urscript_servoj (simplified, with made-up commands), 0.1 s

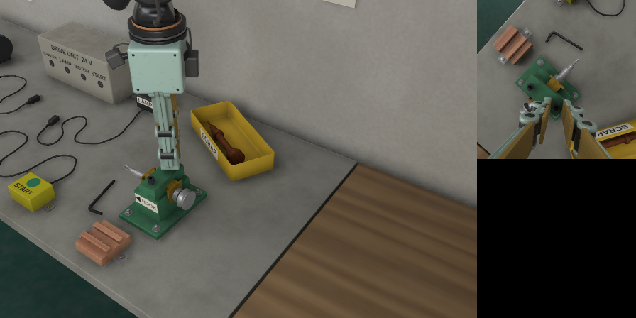R joints -43 46 99 0 35 7, 619 553 916, 0 0 -100, -59 81 0, 23. Torso joints 164. Camera 1135 33 1482, -45 64 -62, 82 58 1
servoj([-0.7544, 0.8019, 1.7229, -0.0015, 0.6145, 0.1287])
rq_move(222)
set_torso([0.164])

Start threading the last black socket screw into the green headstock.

servoj([-0.7544, 0.7939, 1.7223, -0.0015, 0.6228, 0.1280])
